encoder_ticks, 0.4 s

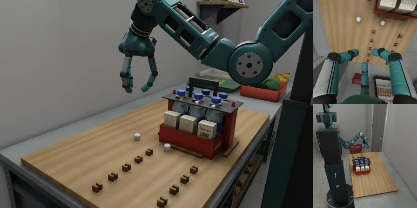R joints 74 26 100 -22 -89 -150, 175 -473 253, 2 -5 -100, 35 94 -4, 37, tips 0 -26 153, 24 14 153, -23 13 153. Torso joints 831. Base. Camera 689 -18 434, -76 -56 -32, -60 80 3
2887,2342,3191,1796,1032,342,37,0,-26,153,24,14,153,-23,13,153,831,0,0,2048

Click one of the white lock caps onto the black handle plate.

2967,2334,2984,1852,1252,307,36,0,-26,153,24,14,153,-23,13,152,831,0,0,2048
